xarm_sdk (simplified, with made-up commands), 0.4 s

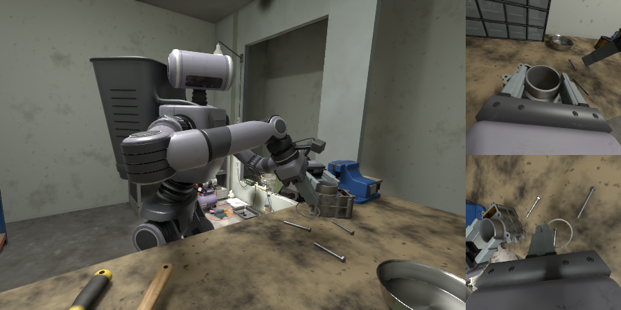R 466 -310 93, 54 13 -83, -24 -92 -31, 1. L 532 -162 93, 45 -86 -26, -89 -46 0, 66. Camera 361 -907 297, -17 97 -17, 98 18 3
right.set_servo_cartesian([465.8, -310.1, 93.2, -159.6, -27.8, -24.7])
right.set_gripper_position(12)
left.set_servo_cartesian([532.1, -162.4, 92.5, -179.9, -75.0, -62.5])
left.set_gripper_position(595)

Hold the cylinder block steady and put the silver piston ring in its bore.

right.set_servo_cartesian([499.1, -232.1, 132.9, -150.1, -27.0, -14.3])
right.set_gripper_position(24)
left.set_servo_cartesian([532.1, -162.3, 92.5, -180.1, -75.0, -62.5])
left.set_gripper_position(503)
